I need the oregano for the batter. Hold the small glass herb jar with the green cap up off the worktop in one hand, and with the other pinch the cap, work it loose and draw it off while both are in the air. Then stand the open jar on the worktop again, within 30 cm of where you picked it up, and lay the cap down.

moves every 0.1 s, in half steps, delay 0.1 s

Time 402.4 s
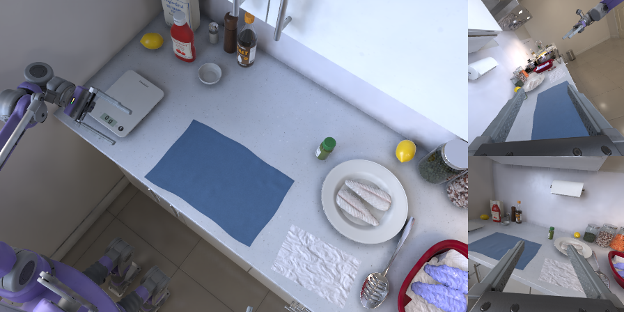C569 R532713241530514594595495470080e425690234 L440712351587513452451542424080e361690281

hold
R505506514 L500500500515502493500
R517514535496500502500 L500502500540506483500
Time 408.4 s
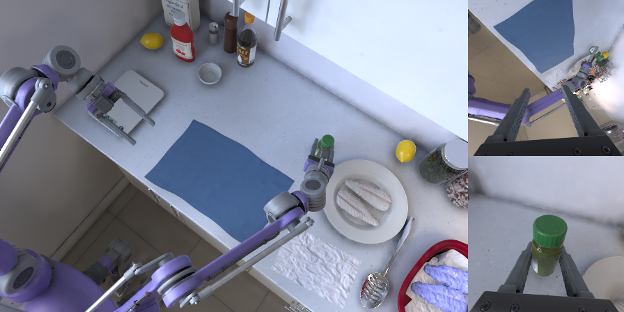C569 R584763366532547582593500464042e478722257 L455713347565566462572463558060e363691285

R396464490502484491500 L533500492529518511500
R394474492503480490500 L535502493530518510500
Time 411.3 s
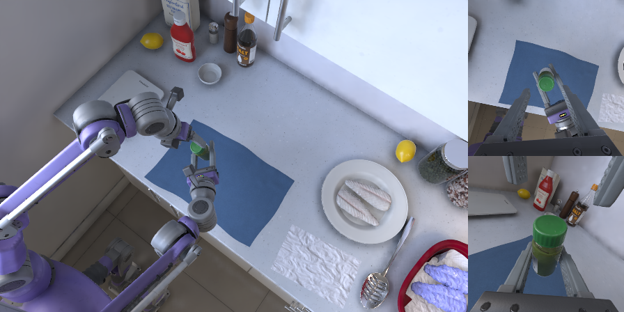C569 R490749357496535594595471515041e429689226 L484725346527595516595477477060e384698292

L512542507
L511534506
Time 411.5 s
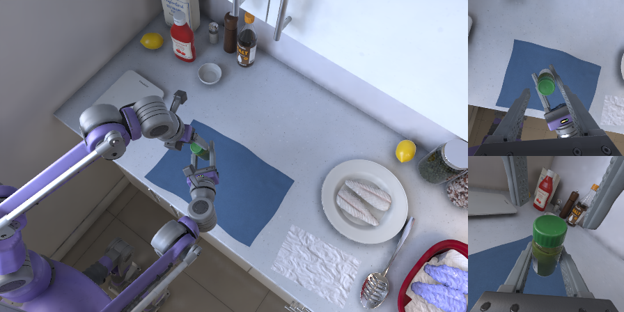C569 R490749357496535594595471515041e429689226 L486730347527595516595477477060e383698292

L506524505
L503514502
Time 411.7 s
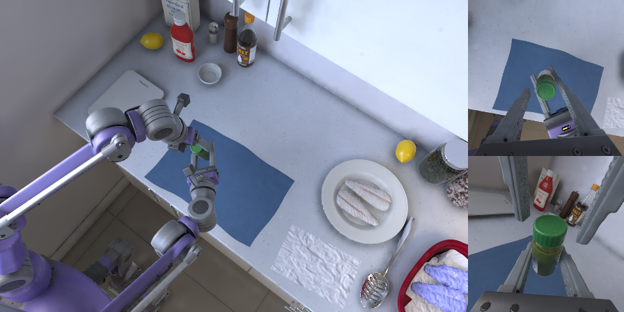C569 R490749357496535594595471515041e429689226 L487734348527595516595477477060e382698292

hold
hold
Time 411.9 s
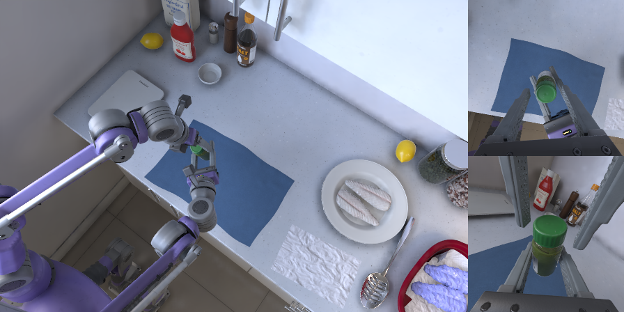C569 R490749357496535594595471515041e429689226 L487735348527595516595477477060e382698292

hold
L500500500500500500460
L500500500500500500460
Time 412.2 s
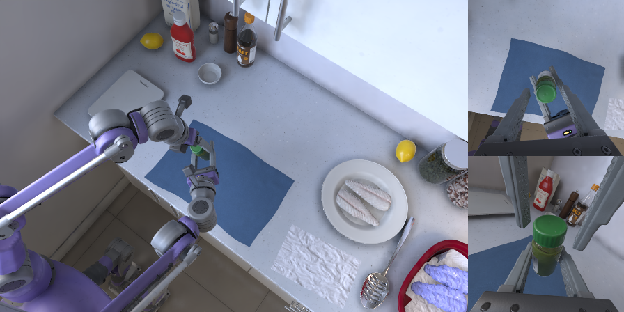C569 R490749357496535594595471515041e429689226 L487735348527595516595477477060e382698292

L500500500500500500460
L500500500500500500460
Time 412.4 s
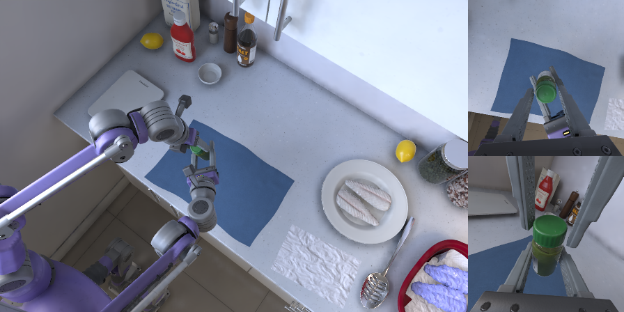C569 R490749357496535594595471515041e429689226 L487736348527595516595477477039e382698292

L500500500500500500490
L498500499500500500490
L498500499500500500490
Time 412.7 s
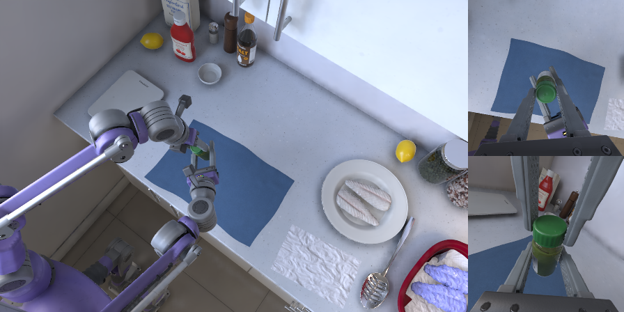C569 R490749357496535594595471515041e429689226 L487736348527595516595477477038e382698292

hold
L500500500497488498500
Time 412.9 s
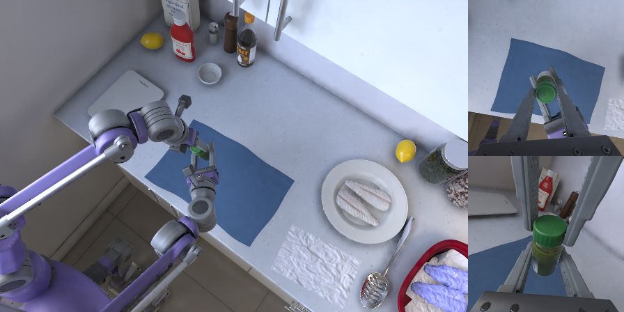C569 R490749357496535594594471515041e429689226 L487736348527595516595477477038e382698292

L500500500489466494500
R502500501 L500498500483438490500
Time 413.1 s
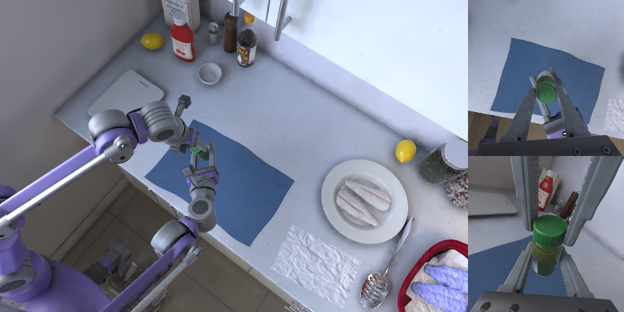C569 R490749357495535594594471516041e429689226 L487736348527595516595476479038e382697292

R502500501502506501500 L500498500476412485500
L500498500470400483500
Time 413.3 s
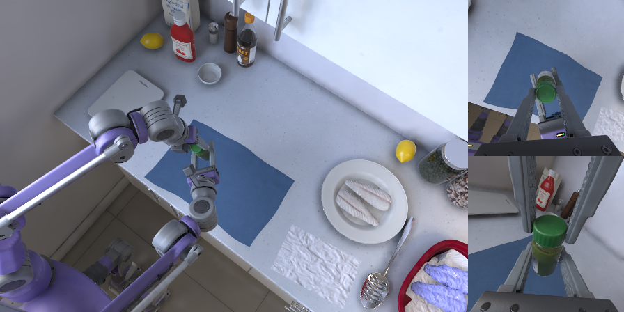C569 R490749357494535593594471517041e429689226 L487735348527595516596473501038e382698292

L498498499470398483500
L500498500470398483500
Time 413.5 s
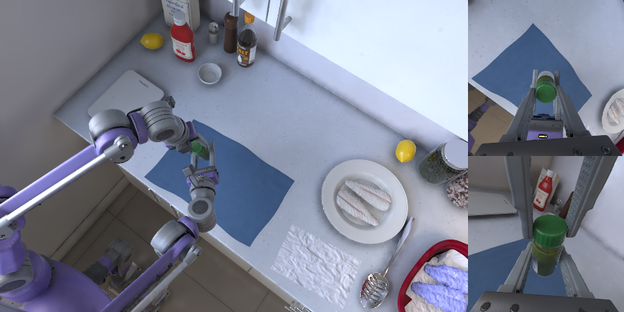C569 R490749357497535594595471514041e429689226 L487735348527595516587469539038e382698292

R500500500 L500498500471398481500
L500498500471400481500
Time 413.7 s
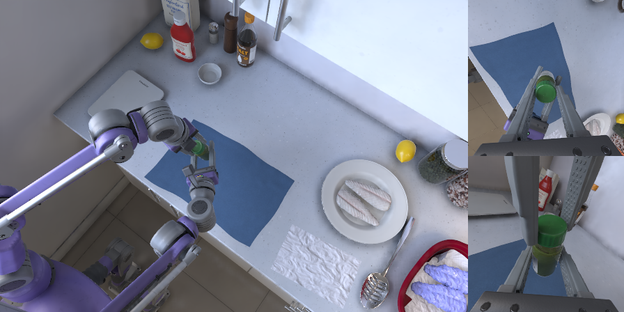C569 R490749357497535594595471514041e429689226 L487735348527595516563470572038e382698292

L498498499470400483500
L500498500470398483500
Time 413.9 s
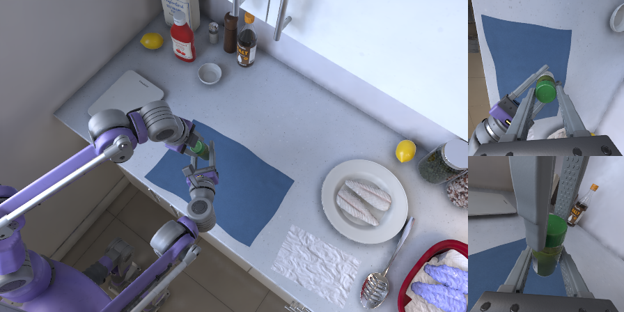C569 R490749357497535594595471514041e429689226 L487735348527595516529476593038e382698292

L500498500470398483500
L500498500471400481500
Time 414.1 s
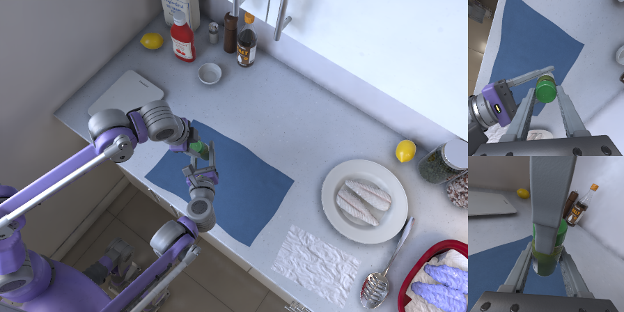C569 R490749357497535594595471514041e429689226 L487735348527595516491486599038e382698292

L500498500471400481500
L498498499470398483500
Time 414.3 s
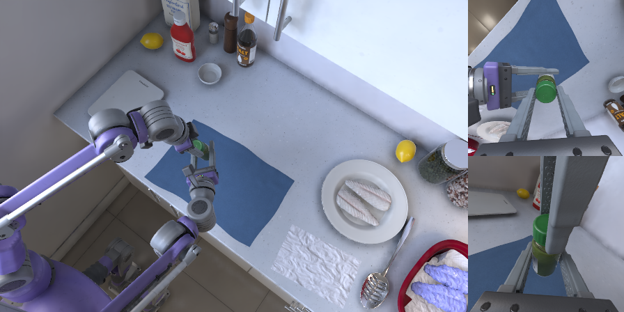C569 R490749357497535594595471514041e429689226 L487735348527595516454498589038e382698292

L500498500470398483500
L500498500471398481500
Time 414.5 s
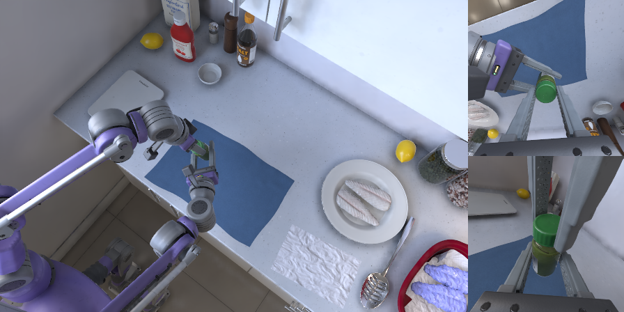C569 R490749357497535594595471514041e429689226 L487735348527595516424511565038e382698292

L500498500471398481500
L500498500473400483500
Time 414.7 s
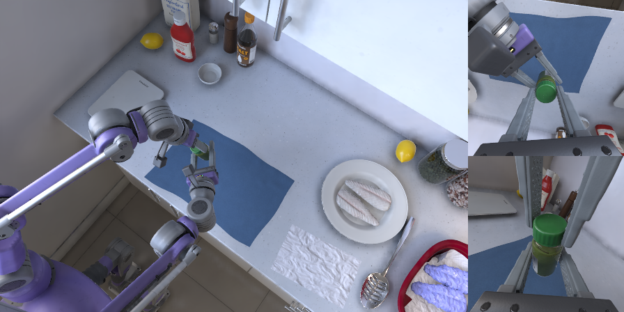C569 R490749357497535594595471514041e429689226 L487735348527595516407521530038e382698292

L500498500473400483500
L500498500471398481500
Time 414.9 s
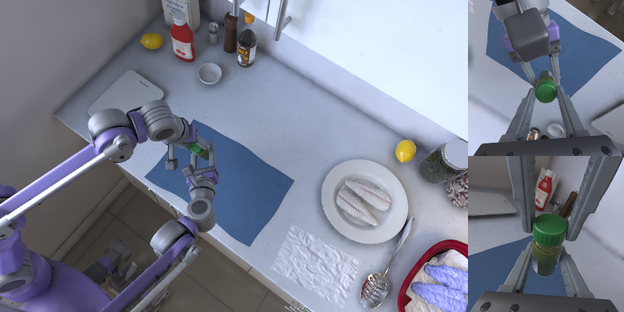C569 R490749357497534594595471514041e429689226 L487735348527595516405528491038e382698292

L498498499471398481500
L498496499471400481500
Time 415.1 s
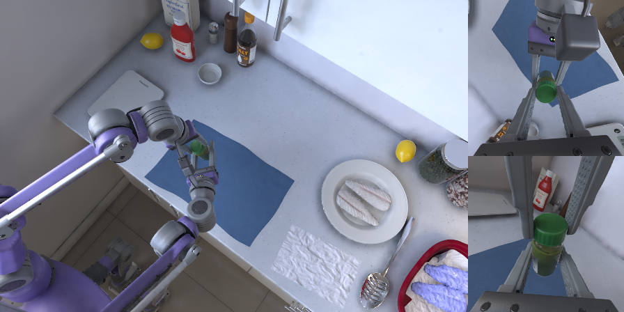C569 R490749357497534594595471514041e429689226 L487735348527595516418531453038e382698292

L498496499470400483500
L500496500472404484500
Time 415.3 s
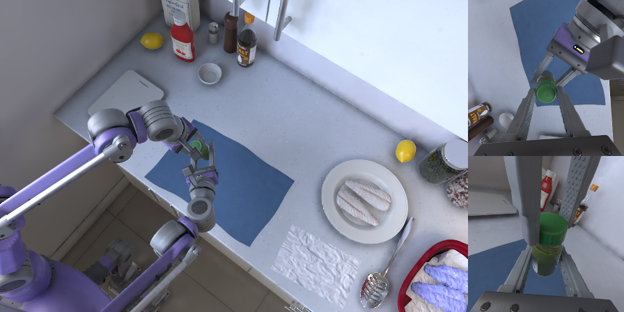C569 R490749357497534594595471514041e429689226 L487735348527595516444529423038e382697292

L500496500476414485500
L498494499481432489500
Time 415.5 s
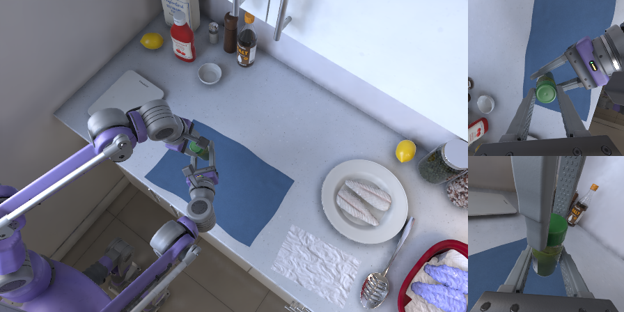C569 R490749357497535594595471514041e429689226 L487735348527595515477522405038e382698292

L497492498486450492500
L498494499492468494500
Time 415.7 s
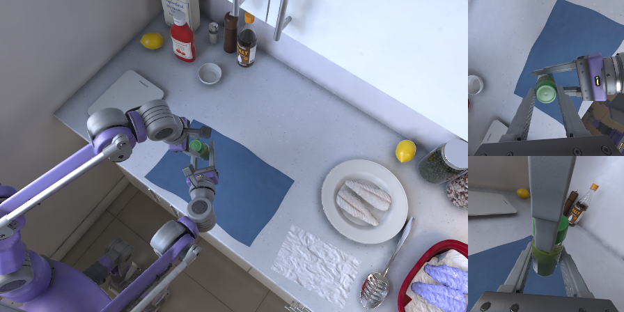C569 R490749357497535594595471514041e429689226 L487734348527595515504515401038e382698292

R500498500498498499500
hold
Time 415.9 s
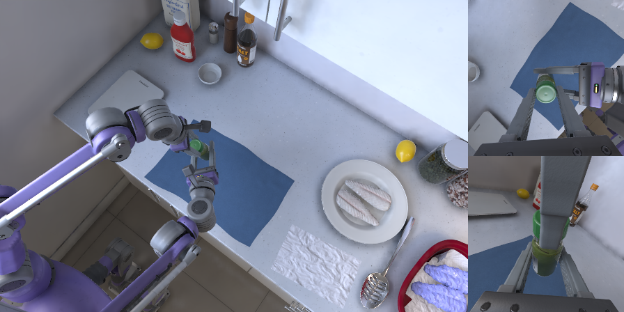C569 R490749357497535594595471514041e429689226 L487733348527595516518511402038e382697292

R500500500
hold
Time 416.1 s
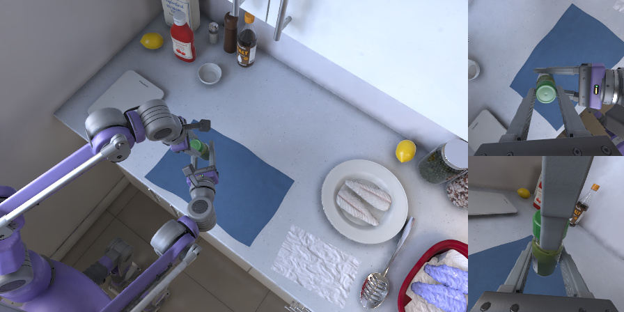C569 R490749357496535593594471515041e429689226 L487733348527595516519511402038e382697291

L494490501
L484472501
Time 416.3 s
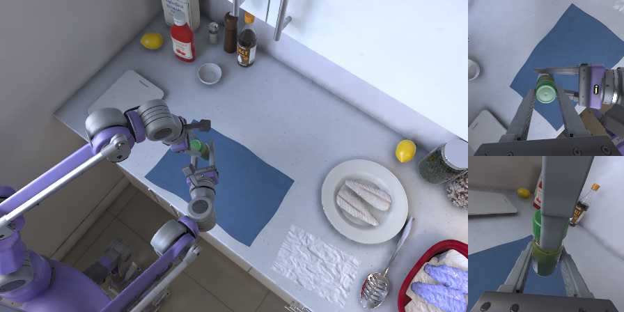C569 R490749357496535593594471515041e429689226 L487733348527595516519511402038e382697291

L464478515498496503500
L439506539494490511500
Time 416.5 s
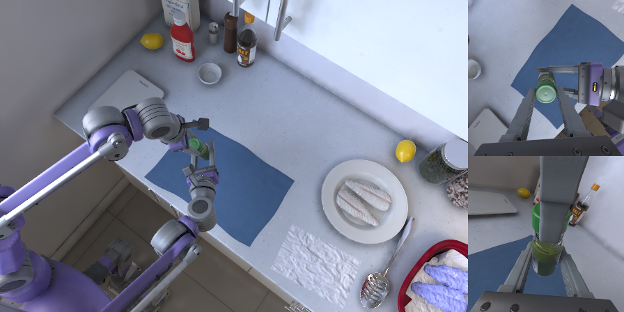C569 R490749357496535593594471515041e429689226 L485730348527595516518511402038e382697292

R515500503500502503500 L424534556492486514500
R541498505499508504500 L423550560491484516500
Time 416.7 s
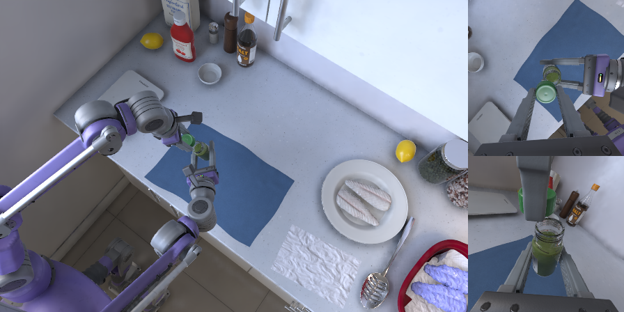C569 R490749357496535593594471515041e429689226 L479731352524596515521510403038e380697292

R571498508497514508500 L429560559488484516500
R596498509497518510500 L432566554488484516500
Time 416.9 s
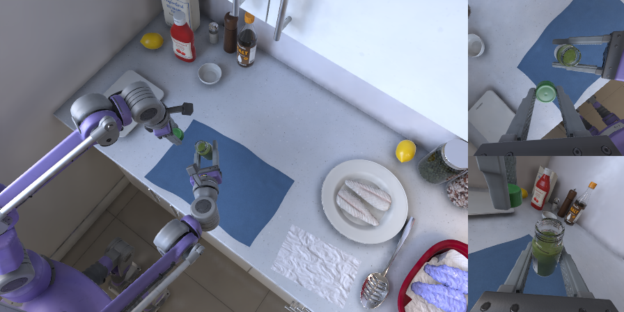C569 R494749357498535593595472513041e430690228 L470736358518598513527508404038e378696293

R607500510497522510500 L439574549488484516500
R609500511496522512500 L445582544489484514500
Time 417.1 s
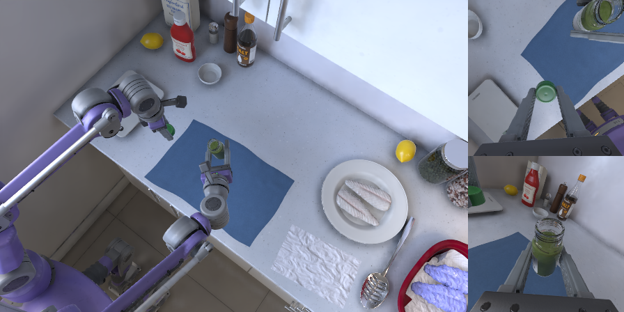C569 R504749358502537593597477507041e434691231 L463743364511599509532505405038e377697295

R609500511498522513500 L457586535489486512500
R610502509498524513500 L468584526490488510500
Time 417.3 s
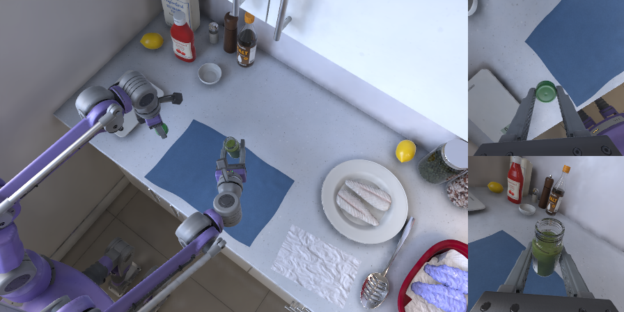C569 R516749359508538592598481499041e438692235 L456752369505600505538503407038e377697296

R610502509497524510500 L481574516494492508500
R610504509497522510500 L490558507498496503500
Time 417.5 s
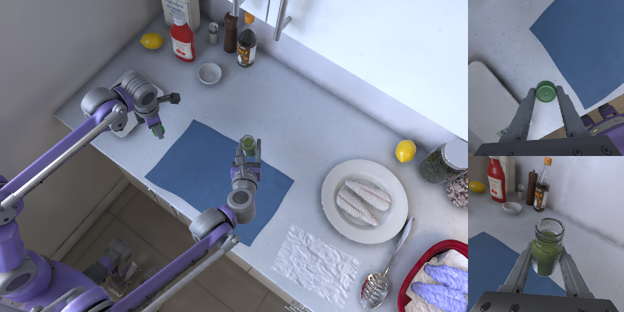C569 R528749361514540591599486491041e444694239 L453762372502600501542500409038e378698298

R611506508496522512500 L496536502
R608506508496522512500 L500516500
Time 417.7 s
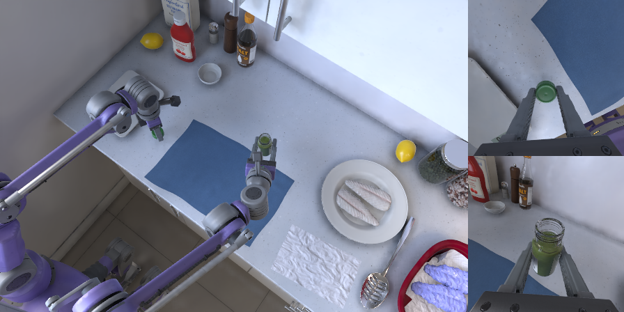C569 R541750362520542589598490483041e450697243 L451769373500600500544500410038e379699299

R607510510497522510500
R607512510499520512500
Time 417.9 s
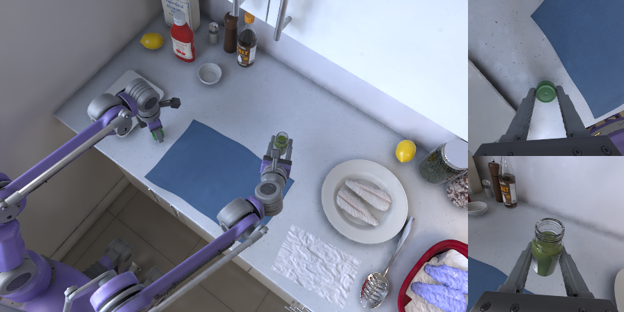C569 R553751363525544586597495475041e456701247 L451771373500600500544500410038e379699299

R606518508498516509500
R603524509
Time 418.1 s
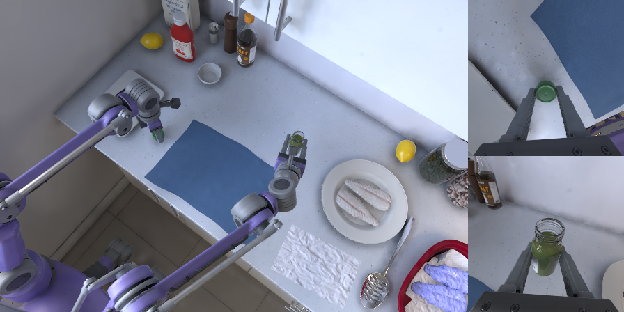C569 R565752364529546584595499468041e463707251 L451771373500600500544500410038e379699299

R592534511
R577544507
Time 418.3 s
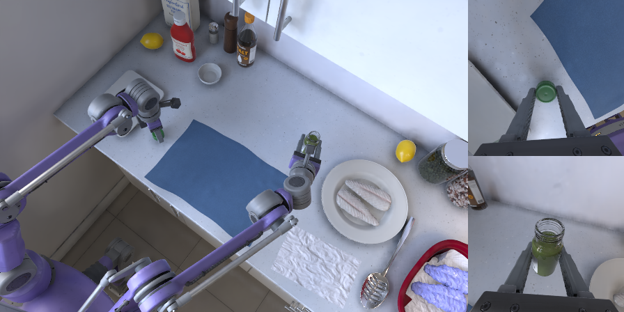C569 R576755365531547582593500464041e471715255 L451771373500600500544500410038e379699299

R554550505
R529548501
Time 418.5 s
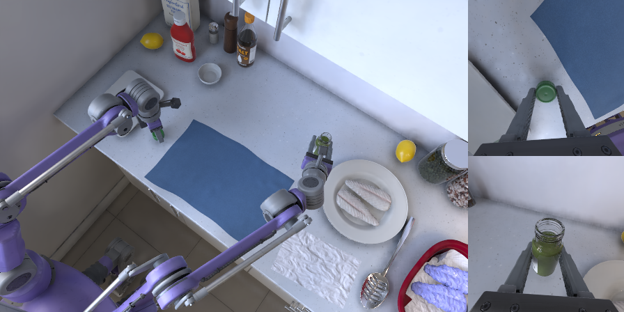C569 R585760366531547582593500465041e479723258 L452771373500600500544500410038e379699299

R510538500
R502526501
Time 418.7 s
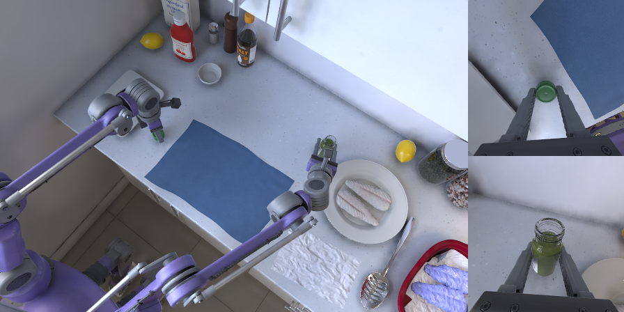C569 R589765366531547583593500464041e482728259 L452771373500600500544500410038e379699299

R500516500
hold
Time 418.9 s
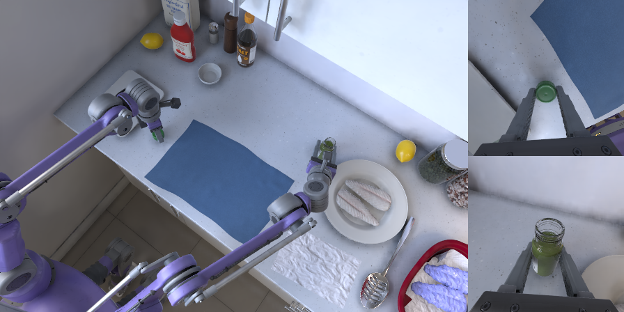C569 R589768366532547583593500464041e482729259 L451771373500600500544500410038e379699299

hold
hold
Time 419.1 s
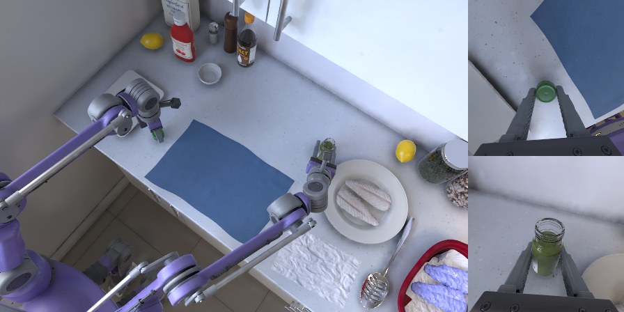C569 R589769366532547583593500464041e482729259 L451771373500600500544500410038e379699299

R500502500500500500538 L500514500
L500526500
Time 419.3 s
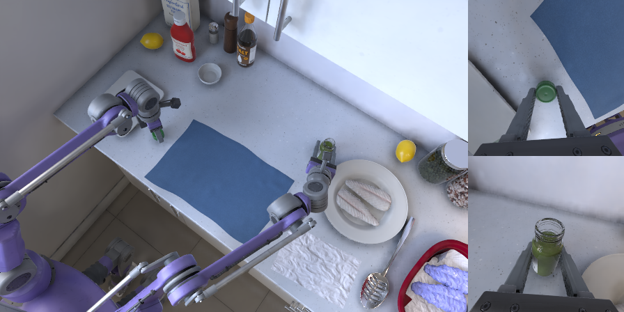C569 R589769366532547583593500464041e482729259 L451771373500600500544500410038e379699299

L500524500
L500514500
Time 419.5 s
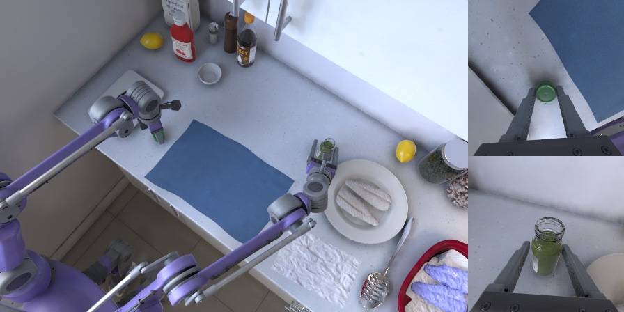C569 R589769366532547583593500464067e482729259 L451774373500600500544500410038e379699300

hold
hold
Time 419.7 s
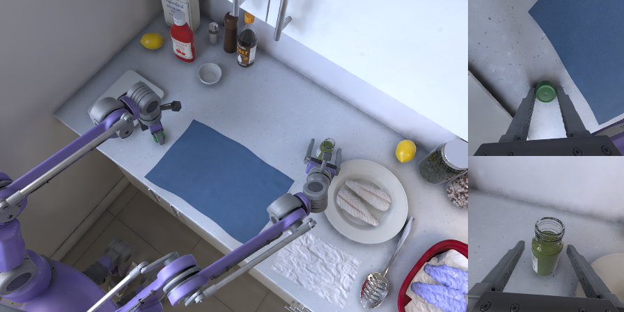C569 R589769366532547583593500464079e482729259 L451775373500600500544500410038e379699300

hold
R493488482 L500502500500500500522
R485476464
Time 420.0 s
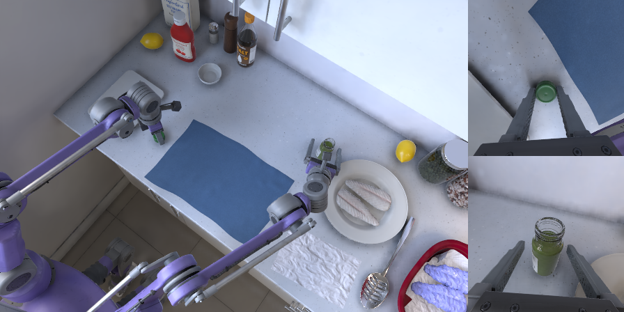C569 R589769366532547583593500464079e482729259 L451775373500600500544500410038e379699300

R478464446
R475454437 L500498500
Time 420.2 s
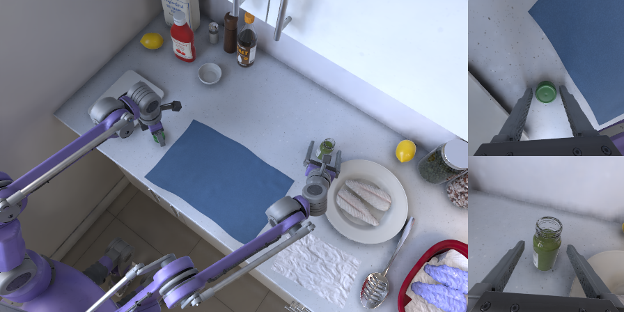C569 R588767362532547583593500464079e480724257 L451775373500600500544500410058e379699300

R475446429 L500484500
R474442434 L500466500501500498500
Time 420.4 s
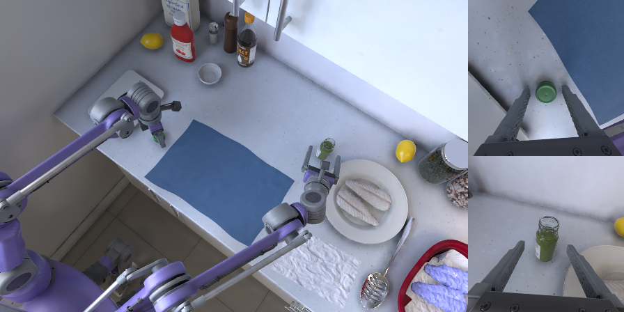C569 R585762355532547583593500464079e475717253 L451775373500600500544500410060e379699300

R478444442 L498448499509500492500
R481452451 L498438499516502485500
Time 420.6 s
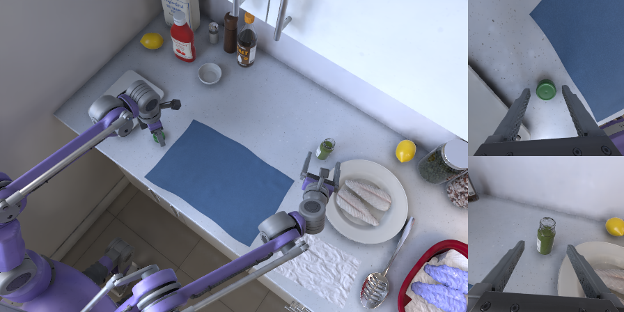C569 R582755348532547583593500464079e471711248 L451772373501600500544500410060e378699299

R485460459 L497434498521502481500
R489470472 L495432494523500479500
